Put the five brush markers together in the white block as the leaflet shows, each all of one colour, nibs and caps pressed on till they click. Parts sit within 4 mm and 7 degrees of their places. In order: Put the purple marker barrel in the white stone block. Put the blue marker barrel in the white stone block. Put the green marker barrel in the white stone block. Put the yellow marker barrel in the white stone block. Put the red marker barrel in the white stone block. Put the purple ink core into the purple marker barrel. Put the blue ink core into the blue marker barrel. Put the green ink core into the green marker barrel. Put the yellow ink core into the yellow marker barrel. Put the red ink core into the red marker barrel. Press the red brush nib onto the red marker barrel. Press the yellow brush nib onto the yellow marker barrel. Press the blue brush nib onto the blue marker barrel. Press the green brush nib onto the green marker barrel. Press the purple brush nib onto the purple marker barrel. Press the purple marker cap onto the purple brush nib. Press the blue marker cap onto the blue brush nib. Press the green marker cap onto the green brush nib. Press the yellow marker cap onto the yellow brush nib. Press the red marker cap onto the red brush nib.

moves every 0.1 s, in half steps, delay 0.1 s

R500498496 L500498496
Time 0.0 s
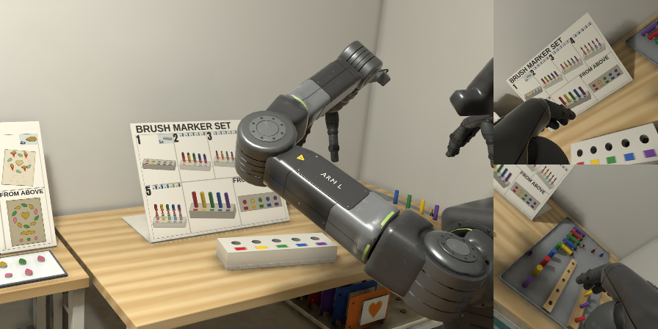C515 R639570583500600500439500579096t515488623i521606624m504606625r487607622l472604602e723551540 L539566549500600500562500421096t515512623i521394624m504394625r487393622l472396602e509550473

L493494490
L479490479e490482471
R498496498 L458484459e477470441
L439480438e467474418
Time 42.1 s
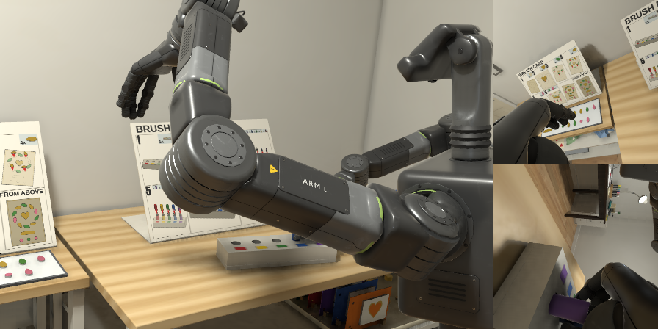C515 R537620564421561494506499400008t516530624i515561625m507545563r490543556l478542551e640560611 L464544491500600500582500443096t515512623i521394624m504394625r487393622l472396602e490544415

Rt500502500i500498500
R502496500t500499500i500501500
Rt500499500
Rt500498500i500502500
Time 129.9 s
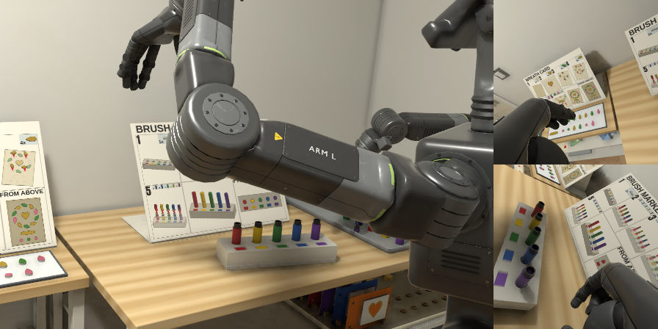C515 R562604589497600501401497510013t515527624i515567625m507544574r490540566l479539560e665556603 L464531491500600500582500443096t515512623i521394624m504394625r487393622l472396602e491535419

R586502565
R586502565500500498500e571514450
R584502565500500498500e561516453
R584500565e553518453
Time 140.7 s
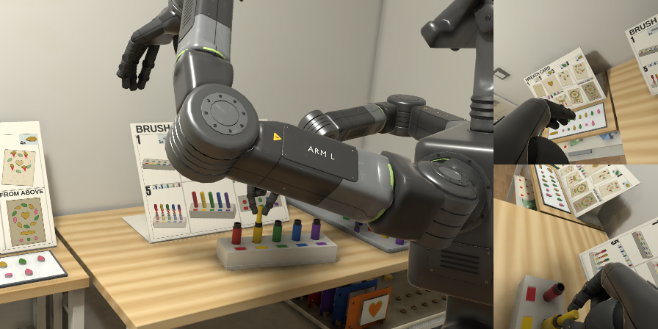C515 R513605557496600501401496510001t515535624i517557626m507545563r490543556l478542550e601551604 L464531491500600500582500443096t515512623i521394624m504394625r487393622l472396602e491534418

R502508500
R502508500
R502508500
R502510500
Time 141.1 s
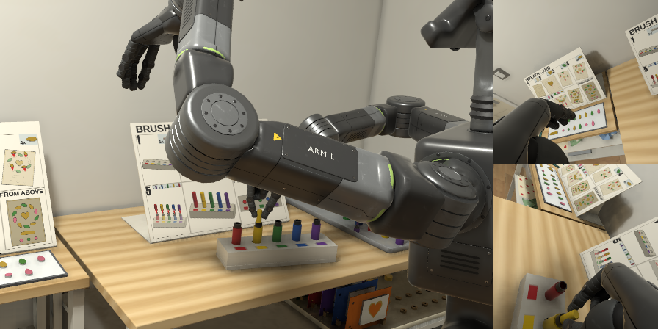C515 R513607557496600501401496510001t515535624i517557626m507545563r490543556l478542550e601552604 L464531491500600500582500443096t515512623i521394624m504394625r487393622l472396602e491534418

R502510500
R502506500
hold
hold
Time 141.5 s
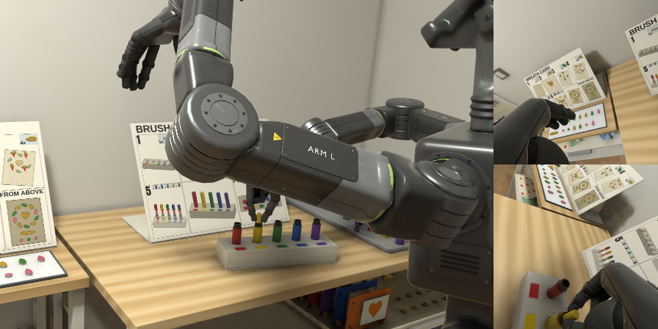C515 R513609557496600501401496510001t515535624i517557626m507545563r490543556l478542550e600553604 L464531491500600500582500443096t515512623i521394624m504394625r487393622l472396602e491534418

Rt502512496i501487495
Rt501504499i501495499
R504496500t500499500i501500500
R504494500t500499500i501501500
R512486505500498500500t500498500i500502500
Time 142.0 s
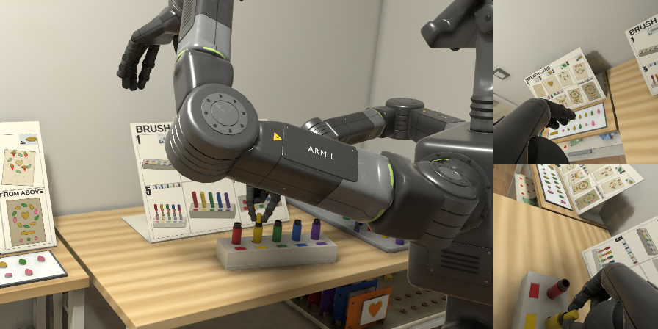C515 R513609557496600501401496510002t515534625i517558626m507545563r490543556l478542550e601553604 L464531491500600500582500443096t515512623i521394624m504394625r487393622l472396602e491534418

R523478511500494500500t500498500i499502500
R549476525500486500500t500496500i499506500m500500501r500499501l500500501
R576478537500480500500t500493500i499508499m500498504r500498504l500498503
R594484546500476500500t500495500i499507499m500499504l501497504e615494525
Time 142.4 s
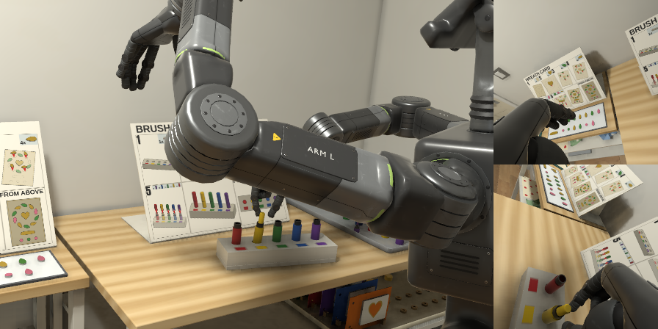C515 R518605559496600501400496506007t515531625i516561626m507545563r490543556l478542551e607552606 L464531491500600500582500443096t515512623i521394624m504394625r487393622l472396602e491534418

R597492548500476500500i499503500m499499507r500499507l500499504e623498517
R599498548500476498500i499500500m499500504r500499505l500500503e630504510
R599500548500474498500m500501504r500499504l500500502e626510497
R599502548500474498500m500500502r500500502l501500502e623510487
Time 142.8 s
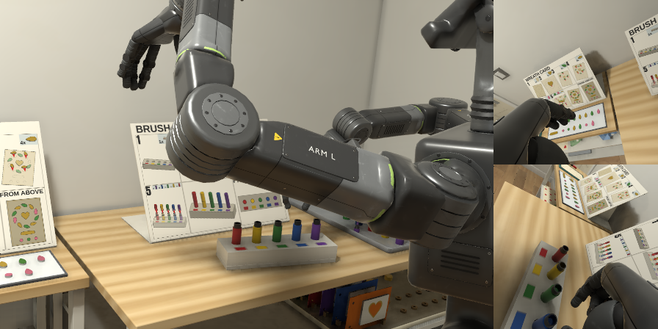C515 R537603569496600501401496489014t515527625i515568626m506543570r490541563l478540555e632551610 L465531491500600500582500443096t515512623i521394624m504394625r487393622l472396602e491534418

R599502548500474498500m500500503r500500502e621514479
R599500548500474498500l500500502
R599500550500474498500m500500502
R599502550500474498500
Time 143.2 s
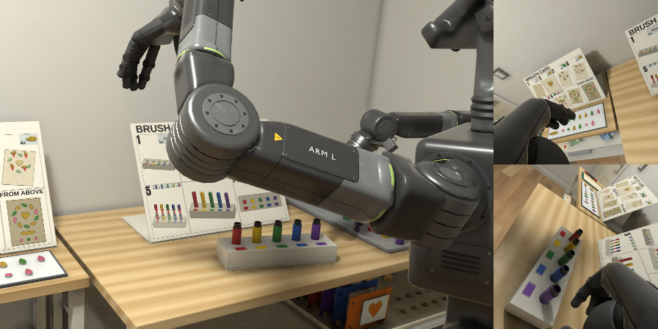C515 R558604579496600500405497470014t515526625i515567626m506543573r490540565l479540558e658554606 L464531491500600500582500443096t515512623i521394624m504394625r487393622l472396602e491535419

R599502548500474498500l501500501
R599502548500474496500
R599502548500474496500
R599502550500474496500
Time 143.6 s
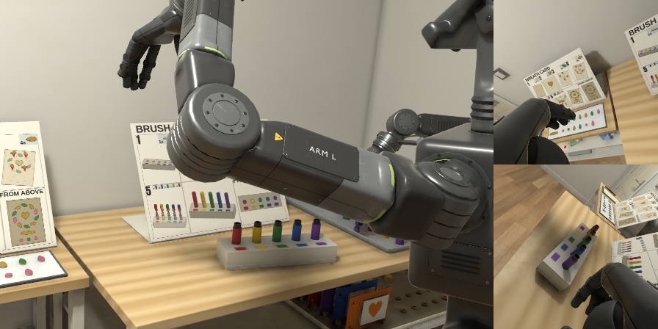C515 R579604589497600500412497453014t515526625i515567626m506543574r490540566l479540559e677558596 L465531491500600500582500443096t515512623i521394624m504394625r487393622l472396602e491535419

R597502550500476496500
R597502550500474496500
R599502550500474498500e534512470
R599502548500474498500e526512473
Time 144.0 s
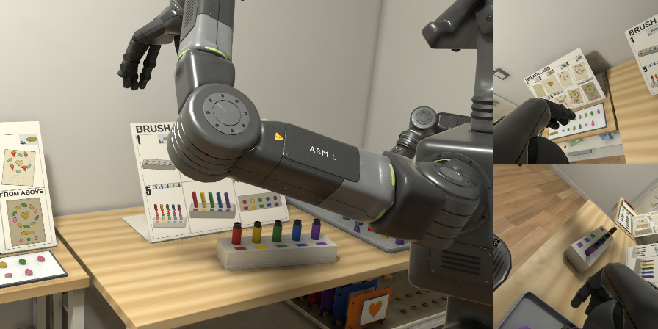C515 R599605599498600500422498438014t515526625i515567626m506543574r490540566l479540559e688559588 L465531491500600500582500443096t515512623i521394624m504394625r487393622l472396602e491535419

R597502548500474496500e519510481
R599502550500474494500
R599502550500474496500
R599504550500474496500
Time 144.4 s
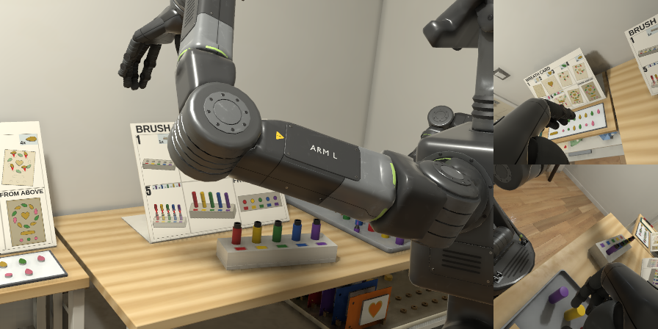C515 R620606610498600500434498425014t515526625i515567626m506543574r490540566l479540559e693561582 L465531491500600500582500443096t515512623i521394624m504394625r487393622l472396602e491534418

R597506550502474496500
R593512548502476496500
R584518541500478496500
R560520530500484494500
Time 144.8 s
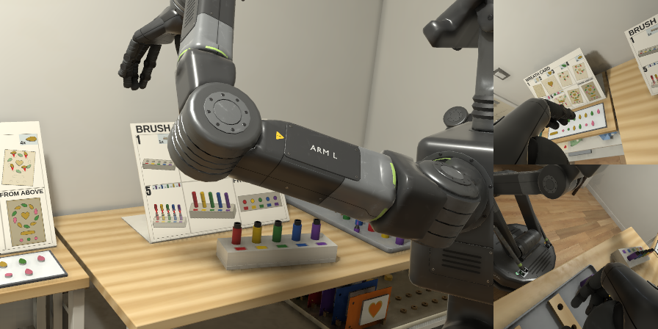C515 R640608620498600500449499414014t515526625i515567626m506543574r490540566l479540559e694561581 L465531491500600500582500443096t515512623i521394624m504394625r487393622l472396602e491534418

R533518518500490496500
R512510507500494496500
hold
hold
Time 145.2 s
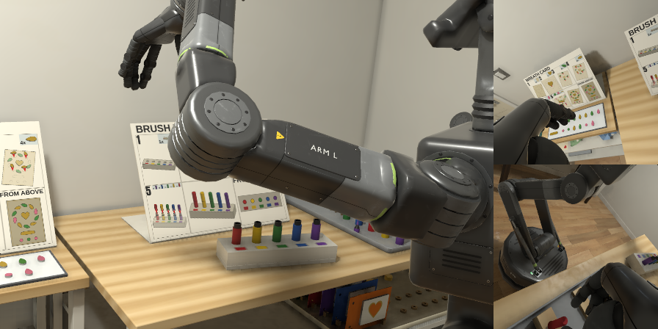C515 R649611624499600499456499410014t515526625i515567626m506543574r490540566l479540559e693560582 L465531491500600500582500443096t515512623i521394624m504394625r487393622l472396602e491534418

R500498500
hold
R498500500
R494504500
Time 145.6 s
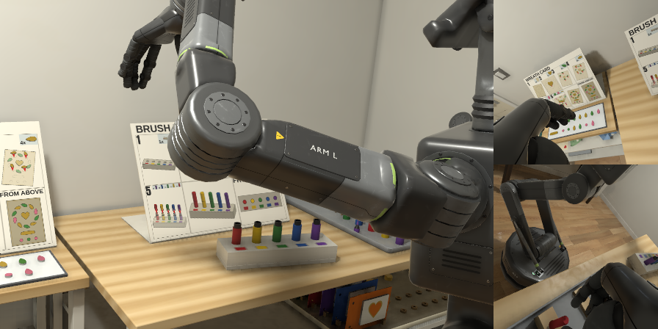C515 R649612624500600500457500410014t515526625i515567626m506543574r490540566l479540559e693560582 L465531491500600500582500443096t515512623i521394624m504394625r487393622l472396602e491534418

R494512500
R496520500
R498526500e498510504
R498526500e498506500
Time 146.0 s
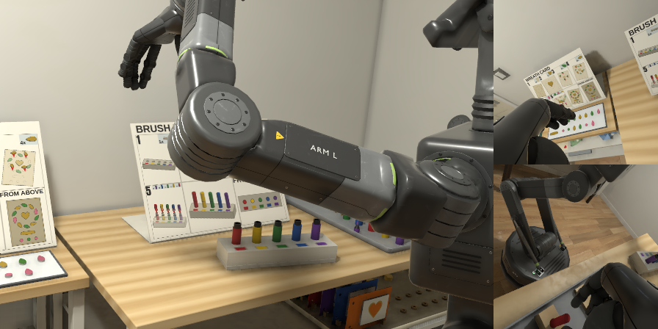C515 R649614624500600500456500410014t515526625i515567626m506543574r490540566l479540559e692560583 L465531491500600500582500443096t515512623i521394624m504394625r487393622l472396602e491534418

R498520500t500506500i500494500
R498512498
R498504498t500506500i501494500
Rt500505500i501493500
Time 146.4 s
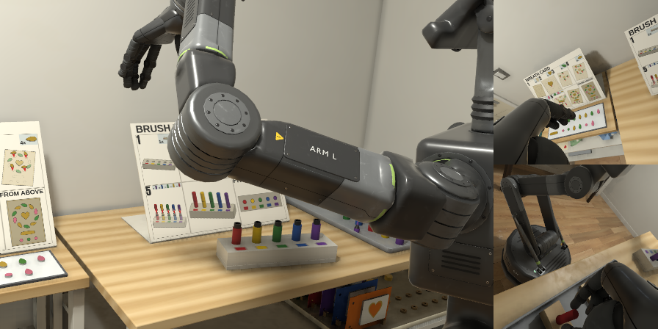C515 R649619625500600500456500410008t515530625i515563626m506543574r490540566l479540559e692560583 L465531491500600500582500443096t515512623i521394624m504394625r487393622l472396602e491535419

Rt500505500i501494500
Rt500505500i501493500
Rt501504498i501495498
Rt501509497i501490496m500500498r500500498l500500499
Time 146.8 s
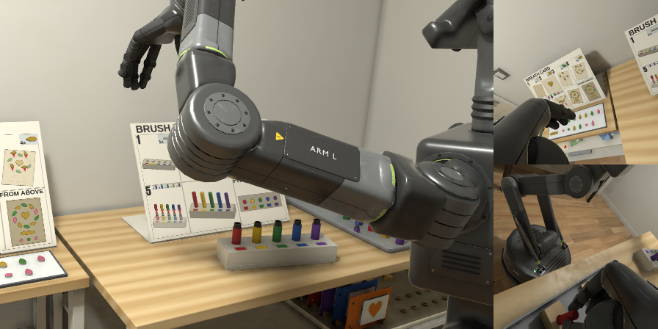C515 R649619625500600500457500410001t515534625i516558627m506543574r490540566l479540559e692560583 L465531491500600500582500443096t515512623i521394624m504394625r487393622l472396602e491535419

Rt501515494i502486493m500500497r500500497l500500497
Rm500500497
Rt502516495i503486495m500500497r500500497l501500498
R496498498t502515495m500500497r500500497l501501498
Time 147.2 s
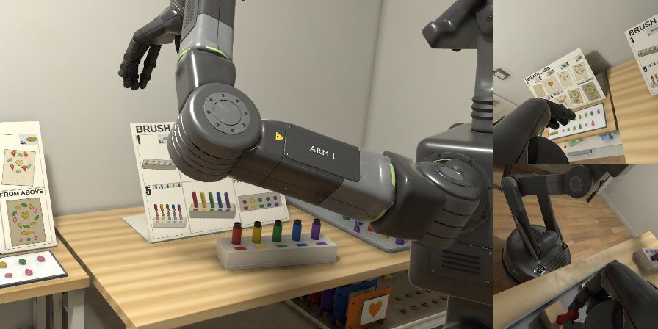C515 R649620625500600500456500410000t515535624i516557625m506544571r490540563l479540557e692560583 L465531491500600500582500443096t515512623i521394624m504394625r487393622l472396602e491535419

R496498496m500500497l500500498
R496498496i501484494m500500497r500500497l500500498
Rt503514496m500500497l500500498
Rm500500497r500501497l500501498
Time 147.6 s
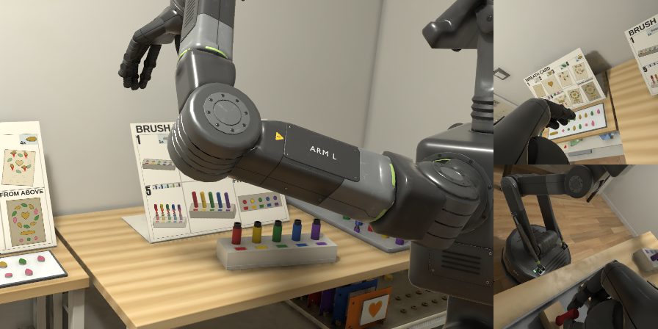C515 R648620624500600500456500410000t514536624i517557626m506544568r490540560l479540554e692560583 L465531491500600500582500443096t515512623i521394624m504394625r487393622l472396602e491535419

hold
R498496498t503515495i503485495m500500497l500501498
R498490498m500501498r499501499
R498482498
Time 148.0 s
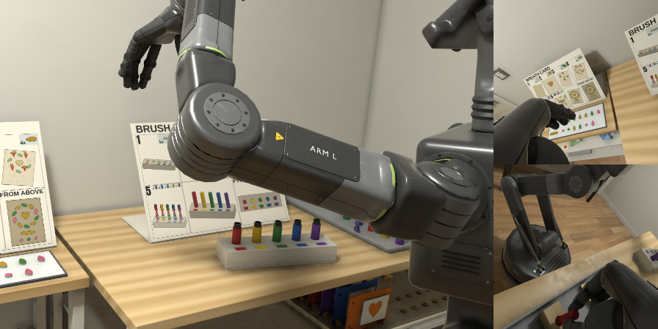C515 R648620624500600500456500410000t515535625i516557626m507544565r491541557l479541552e692560583 L465531491500600500582500443096t515512623i521394624m504394625r487393622l472396602e491535419

R496468498
R490458495i501485494r500501499
R467454484
R440454470
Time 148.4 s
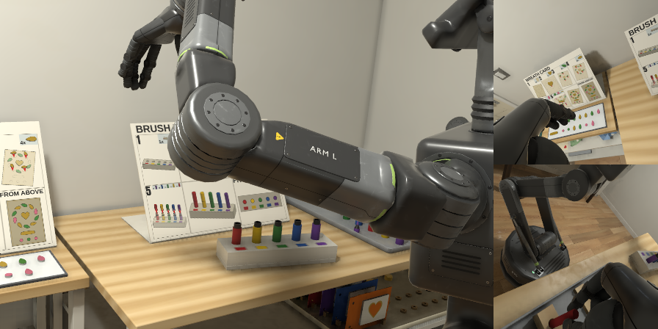C515 R647614624500600500457500410000t515536624i517557626m507545563r490542557l478541551e692560583 L465531491500600500582500443096t515512623i521394624m504394625r487393622l472396602e491535419

R418460461
R405470454
R401478452
R399480452
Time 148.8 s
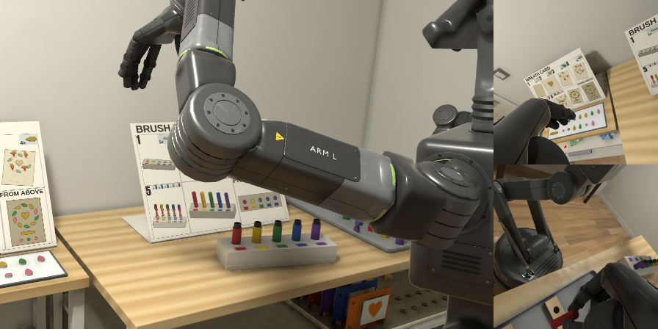C515 R632606617500600500457500410000t515535624i516557626m507545563r490542556l478541551e690559585 L465531491500600500582500443096t515512623i521394624m504394625r487393622l472396602e491535419

R397480452498502502500
R397482450
R399482450498500502500
R399482450
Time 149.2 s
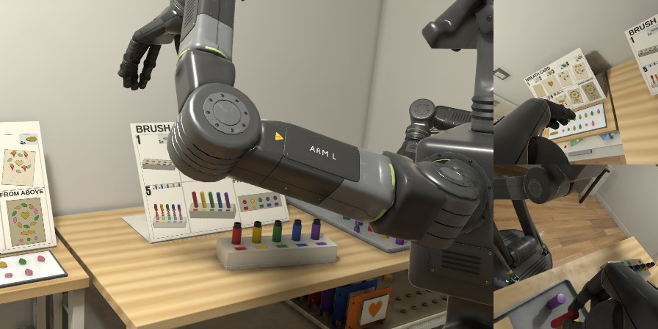C515 R611602607500600499456499410000t515535624i516557626m507545563r490542556l478541551e683558592 L465531491500600500582500443096t515512623i521394624m504394625r487393622l472396602e491535419

R399484450
R399484450
R399484450e428484538
R399484450e424478536
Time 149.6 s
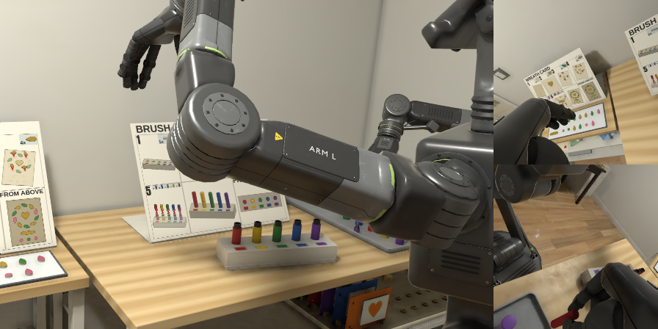C515 R589599597500600499456499410000t515535624i516557626m507545563r490542556l478541551e670556601 L465531491500600500582500443096t515512623i521394624m504394625r487393622l472396602e491535419

R399482448498500502500e416478531
R401484450e412484527
R399484450e411482521
R399484448e403484516
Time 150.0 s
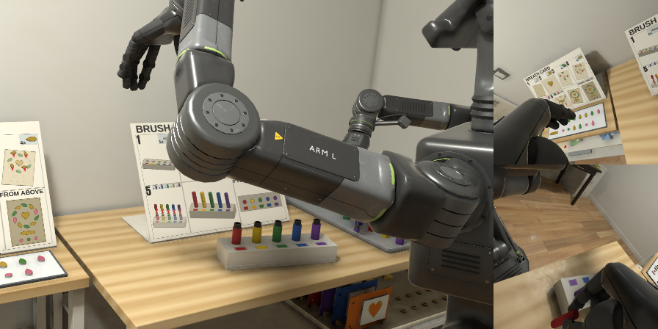C515 R568596586500600498457498410000t515535624i516557626m507545563r490542556l478541551e651552607 L464531491500600500582500443096t515512623i521394624m504394625r487393622l472396602e491534419

R401484448500500504500e403482508
R403486450e402484502
R403484450
R405488448
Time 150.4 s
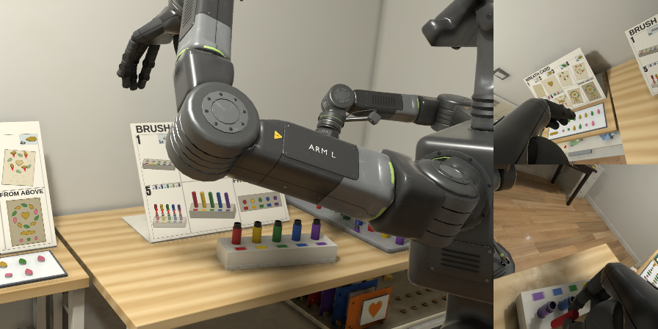C515 R546593576499600497457497410000t515535624i516557626m507545563r490542556l478541551e630548610 L464530491500600500582500443096t515512623i521394624m504394625r487393622l472396602e491534418

R401486448500502502500
R403488448e397484474
R403488446498500502500e402488468
R405490448e400490460
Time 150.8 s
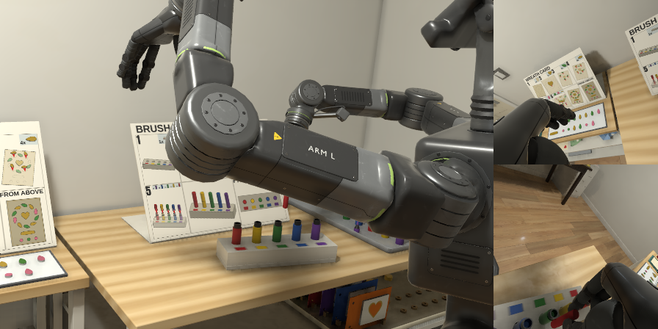C515 R525591565499600497456497410000t515535624i516557626m507545563r490542556l478541551e608546606 L464531491500600500582500443096t515512623i521394624m504394625r487393622l472396602e491534418

R407498448
R415504453
R440512466
R465514482
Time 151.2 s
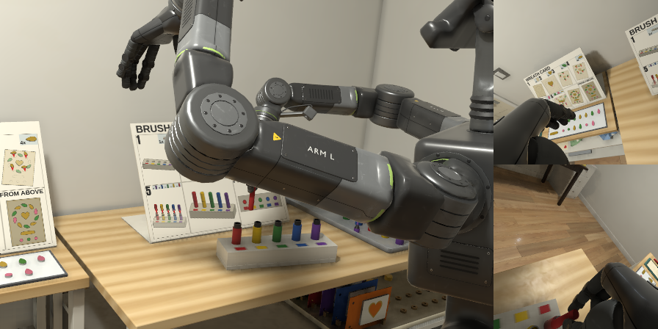C515 R505591554499600496457496410000t515535624i516557626m507545563r490542556l478541551e588545597 L464531491500600500582500443096t515512623i521394624m504394625r487393622l472396602e491534418

R488510495
hold
hold
hold
